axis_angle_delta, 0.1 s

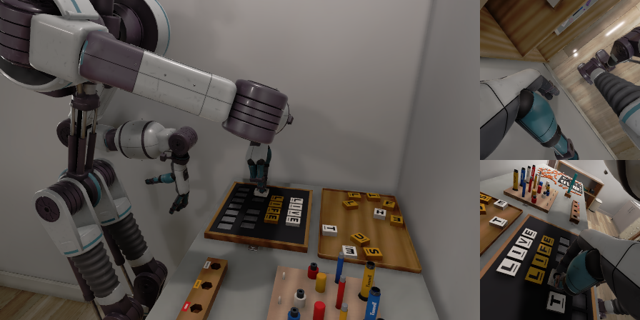R 456 164 891, 14 0 -99, -15 -99 -2, 0, tips 20 48 153, 24 78 155, 9 56 78. L 61 233 768, -77 10 -63, -63 -2 78, 119, tips 21 14 152, 30 -130 154, 6 -130 154. Base. Camera 603 -848 1374, -20 91 -36, 98 22 1

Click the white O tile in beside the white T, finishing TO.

right position: -1.1 0.4 0.0; rotation: -0.18 -0.06 0.98 8.1; gripper: 0.0; thumb: 0.3 1.5 -0.5; index: 0.2 -1.6 -0.5; middle: 0.0 0.0 0.0
left position: 0.0 0.0 0.0; thumb: 0.0 0.0 0.0; middle: 0.0 0.0 0.0
base: 0.0 0.0 0.0
